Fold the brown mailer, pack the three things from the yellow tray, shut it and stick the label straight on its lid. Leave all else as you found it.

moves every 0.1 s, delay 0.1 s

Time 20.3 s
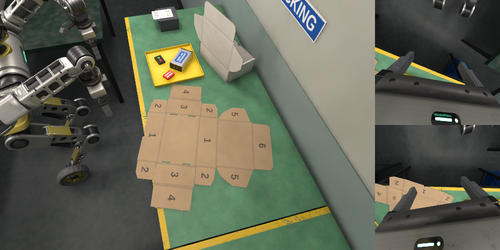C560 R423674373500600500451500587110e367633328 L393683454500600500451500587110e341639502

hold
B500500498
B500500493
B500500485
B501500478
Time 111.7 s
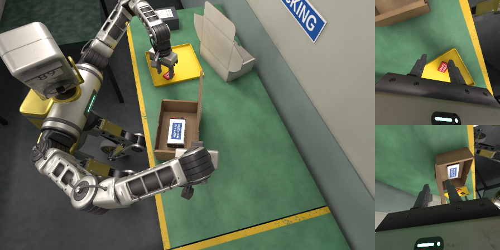C560 R508662317503588547400501506040e443646281 L476692428501600499415501553052e437647488

L501525548501512501500
L500513523501506500500
hold
hold
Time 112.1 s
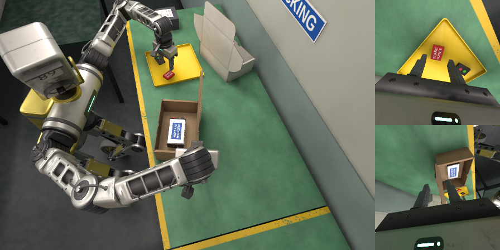C560 R508662317503588547400501505040e443646281 L475701447500600499425501566052e426660498

hold
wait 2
L501501500
hold
hold
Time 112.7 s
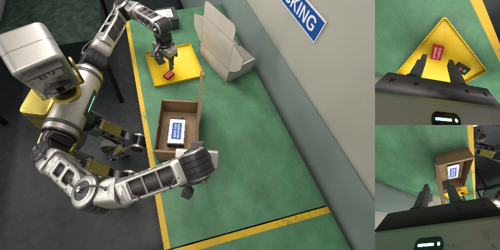C560 R508662317503588547400501505040e443646281 L475701447500600500425500566052e427660498

hold
L502515503
L504529505
L504534504
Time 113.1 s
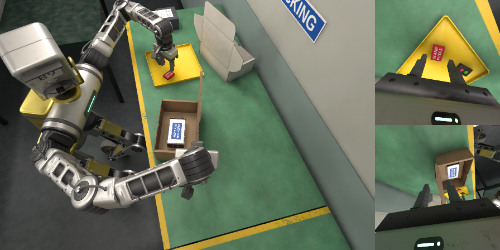C560 R508662316503588547400501506040e443646281 L476705448500600500425500566052e426661499

L502532502
L500524501
L500515500
L500507500
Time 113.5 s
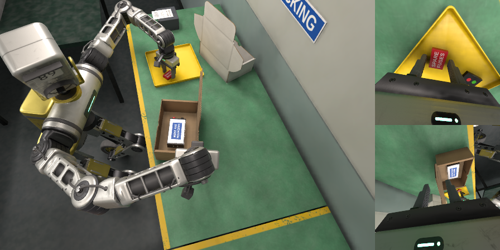C560 R508662317503588547400501506040e443646281 L477717449500600500425500566052e426665500

L500502500
hold
L500500500500500500497
L500500500500500500496
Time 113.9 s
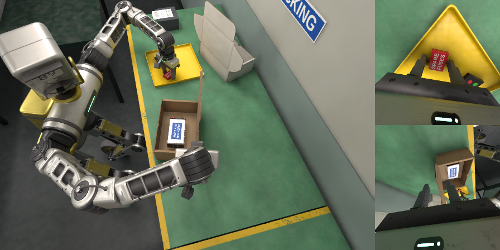C560 R508662317503588547400501505040e443646281 L477719449500600500425500566051e426666500

hold
L500500500500500500497
hold
L500500500500500500497
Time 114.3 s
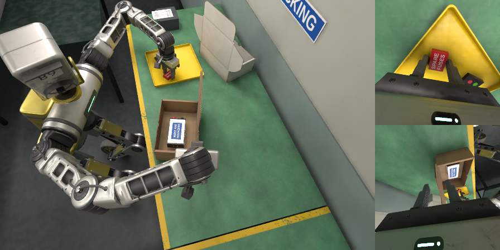C560 R508662317503588547400501505040e443646281 L477719449500600500425500566045e426666500

hold
L500500500500500500497
hold
L500500500500500500497
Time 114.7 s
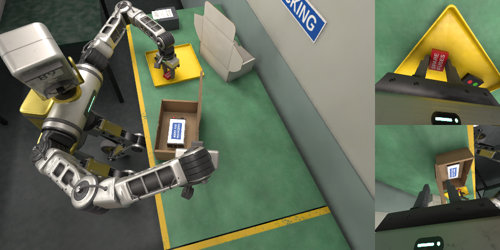C560 R508662317503588547400501505040e443646281 L477719449500600500425500566039e426666500

hold
hold
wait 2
L500472500
L500446497500498500500e504482495
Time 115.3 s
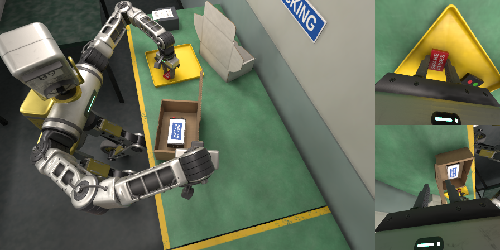C560 R508662317503588547400501506040e443646281 L477717449500600500425500566037e426666500

L499442483500491500500e511470489
L498451467500484500500
L499465452500478500500
L500478442500475501500
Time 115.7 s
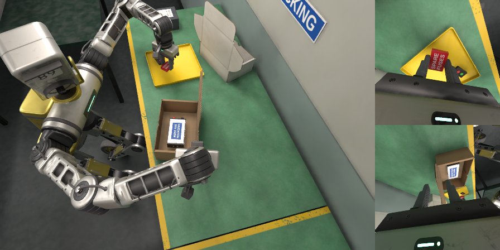C560 R508662317503588547400501506040e442646281 L476694439501600500415500552037e430655495

L503488438500479501500e531463459
L507494436500485500500e530467454
L511498436499490500500e530474450
L513500436499492500500e529481447
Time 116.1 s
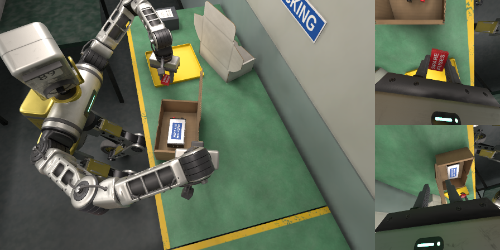C560 R508662317503588547400501506040e443646281 L478689411500600501404500527037e444639478

L513501436499493499500e526486444
L513501436499493499500e522490442
L514501436499493500500e519494440
L514502437499493500500
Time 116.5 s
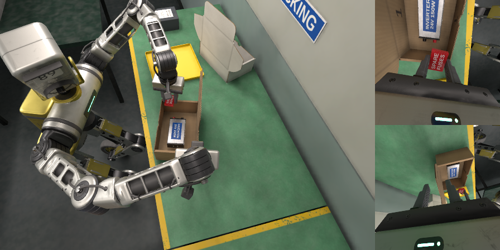C560 R508662317503588547400501506040e443646281 L484689384500600501401500515037e455632453

L513508439500494499500
L512517444500495499500
L509537463499496500500
L505552485e511520486
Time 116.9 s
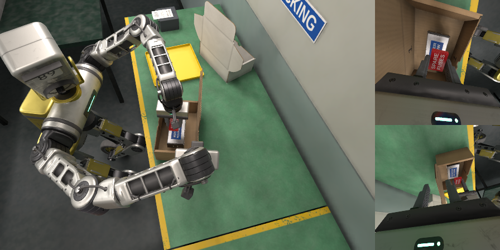C560 R508662316503588547400501506040e442646281 L488694358500600501400500507037e461634427

L503542497
L501523500
L500509501
hold
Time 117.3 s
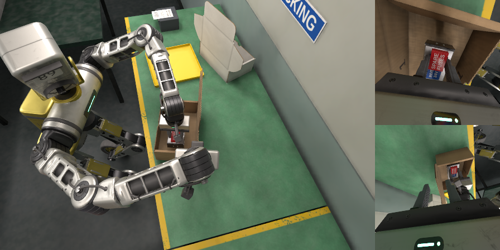C560 R508662317503588547400501506040e443646281 L489709356499600500400499506037e464641423

hold
L501500500
hold
hold
L500500500500500500512
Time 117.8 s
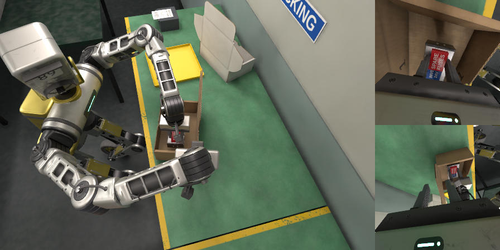C560 R508662317503588547400501505040e443646281 L489709356500600500400500506037e465641423

hold
hold
hold
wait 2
L499474502
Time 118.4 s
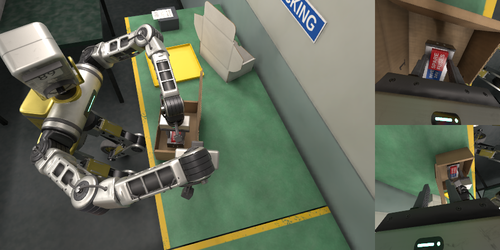C560 R508662317503588547400501505040e443646281 L489709356500600500400500506049e465641423

L498451508500499500503
L494455526500495499500
L491475545500492500500
L489488556500490500500e485486554
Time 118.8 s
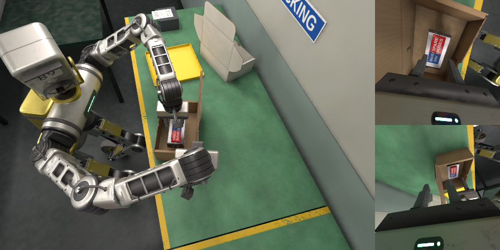C560 R508662316503588547400501506040e443646281 L488694364500600500400500501049e461635429

L487495560500489500500e482490556
L486498561500489501500e480496556
L487499561501489501500
L487499561501489501500
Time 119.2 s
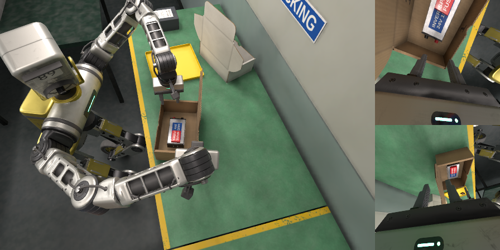C560 R508662317503588547400501505040e443646281 L482691390500600499401500485052e454630453

L487498561501489500500
L487499561501489500500e468514550
L487499561500490500500e466519547
L488500561500490501500e465526545
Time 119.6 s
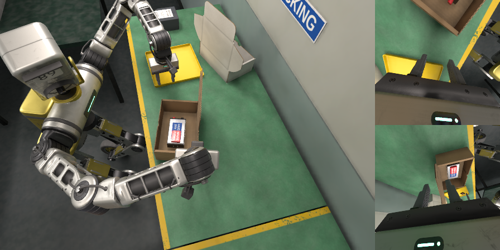C560 R508662317503588547400501505040e443646281 L476690417501600500405500469052e441635477

L488503561501489501500e468537542
L488505561501489501500e470545537
L488506562501489500500
L488509561501491500500
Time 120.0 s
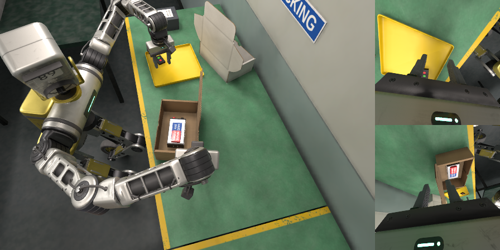C560 R508662317503588547400501506040e443646281 L471691443500600499411500454052e427651495

L489513557501493501500
L492511539
L496508521
L498505512
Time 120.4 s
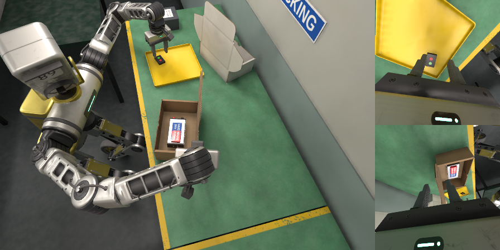C560 R508662317503588547400501505040e443646281 L467696463500600499415499447052e415670503

L498505511
L498505510
L499505510
L499506510
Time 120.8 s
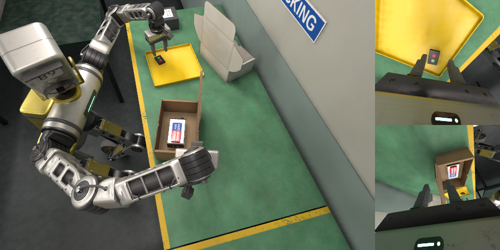C560 R508662317503588547400501505040e443646281 L466698468500600500415500447052e412674504

Re500500500 L498506510e492505501
L498505511e492503501
L497505512e491504501
L498504509e493504501
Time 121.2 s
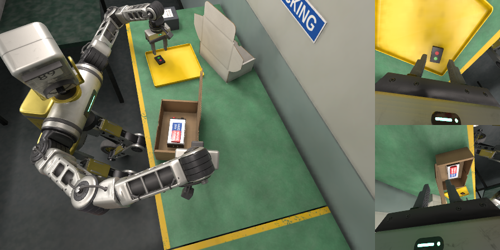C560 R508662316503588547400501506040e443646281 L465700473500600500415499447052e410676505

L499502504e497502500
Le499501500
hold
hold
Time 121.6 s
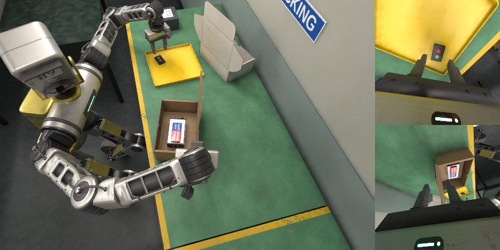C560 R508662317503588547400501505040e442646281 L465701474500600500415500447052e408678505

L497514502
L495529504
L496534504
L498532502
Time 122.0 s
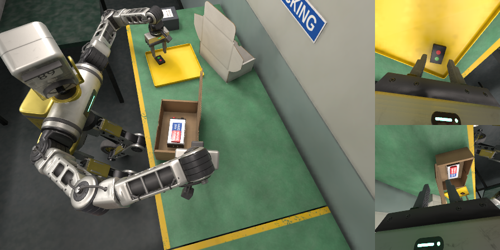C560 R508662317503588547400501505040e443646281 L463709475500600500415500447052e405680505

L499524501
L499515501
L500507500
hold
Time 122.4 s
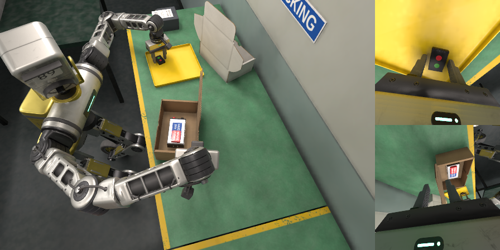C560 R508662317503588547400501505040e442646281 L463718476500600500415500447052e400683505

hold
L500500500500500500497
hold
L500500500500500500497
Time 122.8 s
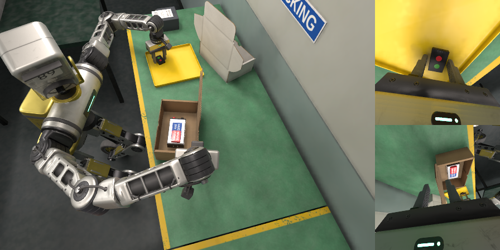C560 R508662317503588547400501505040e442646281 L463719476500600500415500447049e400683505

hold
L500500500500500500497
hold
L500500500500500500497
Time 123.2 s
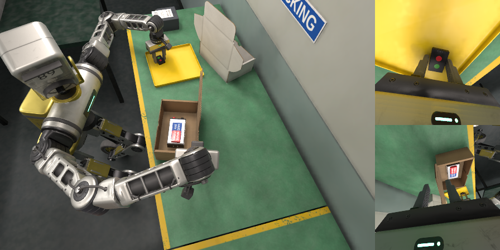C560 R508662317503588547400501505040e442646281 L463719476500600500415500447043e400683505

hold
L500500500500500500497
hold
L500500500500500500497
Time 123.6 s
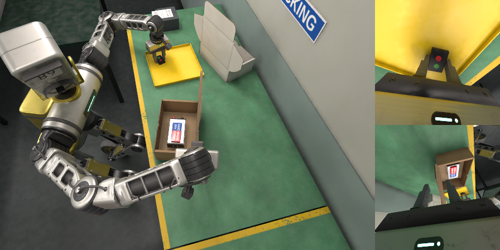C560 R508662317503588547400501505040e442646281 L463719476500600500415500447037e400683505

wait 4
Le498494501
hold
Le499491501
Le498490501
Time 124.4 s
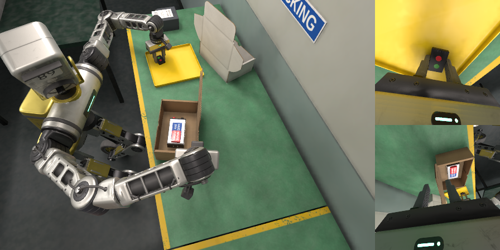C560 R508662317503588547400501506040e442646281 L463718476500600500415500447037e400681505

Le499490501
hold
Re500500500 Le498491500
hold
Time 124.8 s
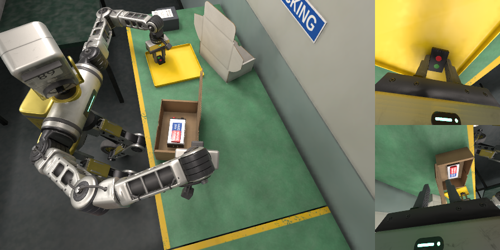C560 R508662317503588547400501505040e442646281 L463718476500600500415500447037e399678505

Re500501500 Le498490500
hold
Le498490499
Le497488499
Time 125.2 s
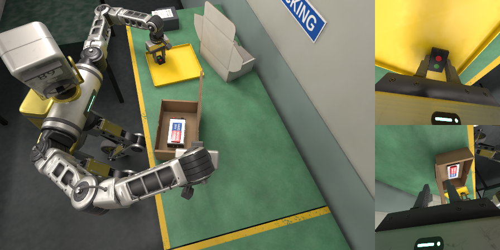C560 R508662317503588547400501505040e443646281 L463718476500600500415500447037e398674505

Le498488499
Le498489499
Le498489499
Le499486498
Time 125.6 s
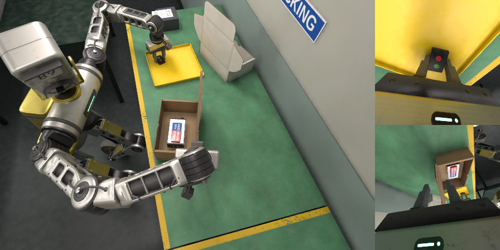C560 R508662317503588547400501506040e443646281 L463718476500600500415500447037e397669505

Le498486498
Le497485498
Le499484497
Le499481496
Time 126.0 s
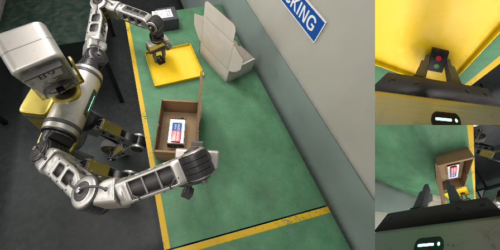C560 R508662317503588547400501505040e443646281 L463718476500600500415500447037e397663504

Le499479495
Le499478494
L500492500e499478493
L500468499e496482494
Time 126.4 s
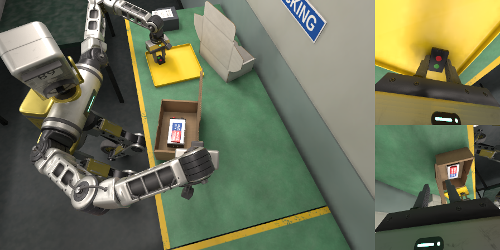C560 R508662317503588547400501506040e443646281 L463718476500600500415500447037e397654502

L502448494500501500500e499489496
L505447480500504500500e510494498
L508459464500508500500e520482492
L512475450500511500500e529470485
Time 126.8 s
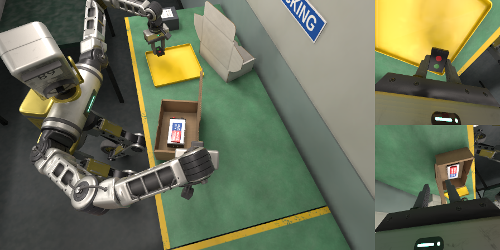C560 R508662317503588547400501506040e443646281 L465698470500600500413500451037e398648500

L514486441500512500500e535465478
L514491438500513500500e538466474
L514492438499513500500
L515492438499513500500
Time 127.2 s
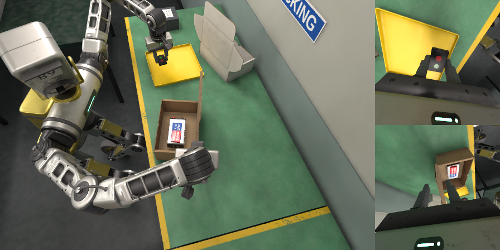C560 R508662317503588547400501505040e443646281 L470691444500600501405500468037e412633491

L516494437499512500500e540479463
L517496437499511500500e546495468
L517498439499509500500e550506470
L518499439499508500500e551511467
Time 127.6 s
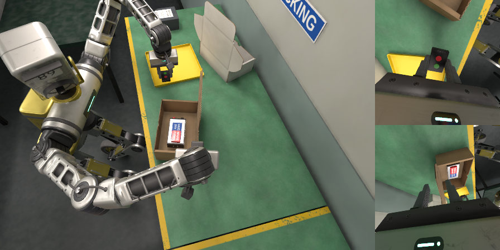C560 R508662317503588547400501506040e443646281 L477689417500600501401500485037e430624474

L517500443499507500500e550520469
L512501458499506499500e545532481
L508501474499504499500e542547492
L506501486e538557496
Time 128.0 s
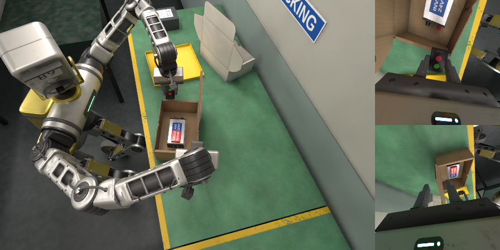C560 R508662316503588547400501506040e443646281 L483689396500600501400500496037e452632462

Le525544497
L502499499
hold
L500500500
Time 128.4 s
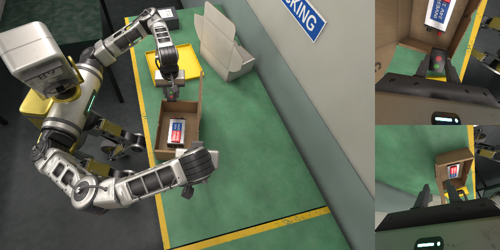C560 R508662317503588547400501505040e443646281 L484689393500600500400500496037e463649460

hold
hold
L489495518500499499500e486492520
L478491537499497497500e469482538
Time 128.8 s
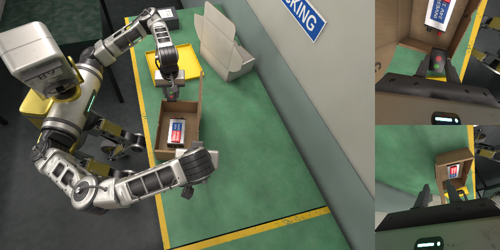C560 R508662316503588547400501505040e443646281 L484689394500600500400500496037e462649461

L474489544499497496500e459480543
L474489542500497497500e456484539
L474489542500497498500e455491537
L474489543500498497500
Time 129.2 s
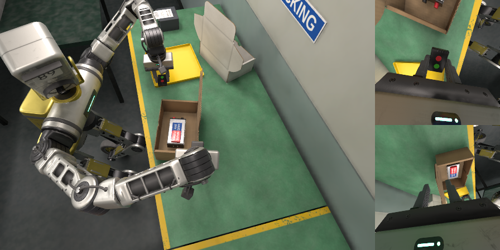C560 R508662316503588547400501506040e443646281 L473684413506600499401506491037e446642478

L474490543500498497500
L476491540500498498500
L485494524500498499500
L495498508
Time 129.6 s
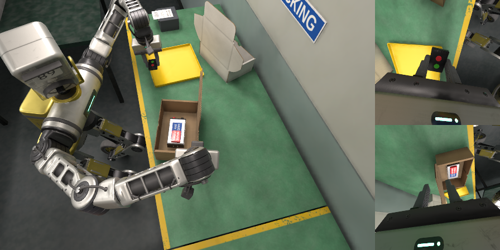C560 R508662317503588547400501505040e443646281 L462680430510599498401510488037e429647493

hold
hold
hold
Le496494499
Le491489499
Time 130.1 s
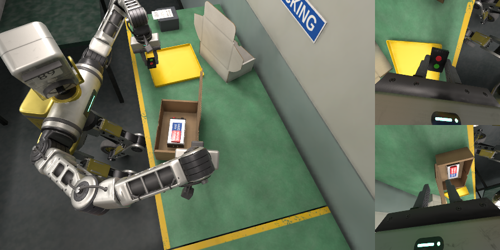C560 R508662317503588547400501505040e443646281 L461680431510599499401510488037e428648494

L500499500e489487498
Le488486498
Le487485497
Le486485496
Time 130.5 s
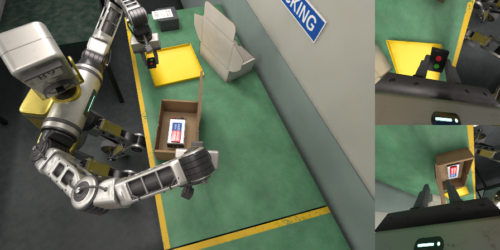C560 R508662317503588547400501506040e443646281 L462680431510600499401510488037e423643493

Le485484495
Le485483494
Le484482493
Le483482491
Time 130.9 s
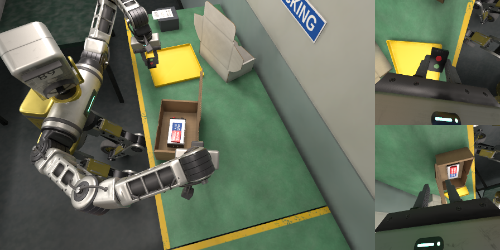C560 R508662317503588547400501505040e443646281 L462680431510599499401510487037e417636491

L498502505e483487494
L493509523500499501500e483513512
L488516542500497503500
L485520549500496504500
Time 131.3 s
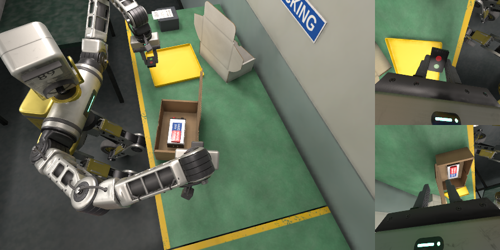C560 R508662316503588547400501505040e443646281 L461681433510600499401510487037e409634491

L485518545501497504500e493566529
L490513530501498503500e499551517
L495507515e505532507
L497504510501499501500e505521503
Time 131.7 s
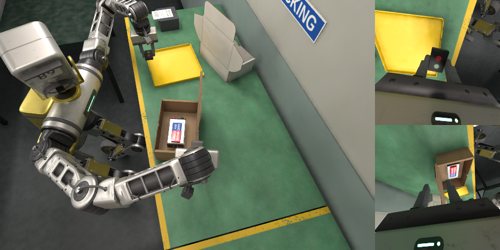C560 R508662317503588547400501505040e443646281 L455689453505600498402504483037e407660503

L497504510501499501500e502518503
L497504509500499501500
L498503507e499509501
L498503507501500501500e492499501
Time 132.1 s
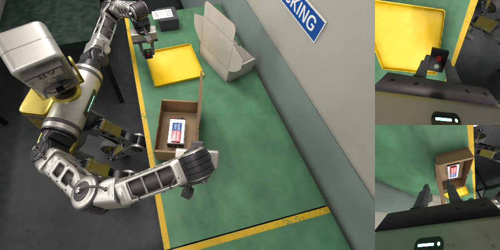C560 R508662317503588547400501505040e443646281 L454691457503600499402503481037e408668505

L497503508e484489500
L496503509e479486499
L497503509500499501500e481488499
L498504508
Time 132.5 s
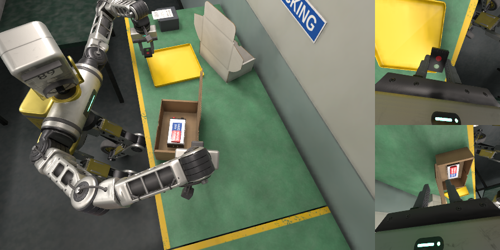C560 R508662317503588547400501505040e443646281 L452692460502600500402502481037e401665505

L498509509
L496524513500499501500e474490496
L499533509e483496497
L512522489500501501500
